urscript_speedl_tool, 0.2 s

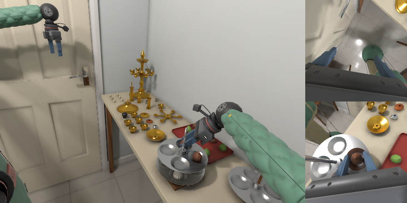R 159 417 552, -61 77 20, 31 0 95, 40. L -557 164 998, 0 100 0, 73 0 -68, 110. Base. Camera 521, 3 40 91, 100 -6 0

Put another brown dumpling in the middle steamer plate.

speedl(in_tool([-0.002, 0.006, -0.065, -0.01, 0.00, 0.02]), a=5) # right
rq_move(161) # right
speedl(in_tool([0.000, 0.000, 0.000, 0.00, 0.00, 0.00]), a=5) # left
rq_move(0) # left
set_base([0.000, 0.000, 0.00])
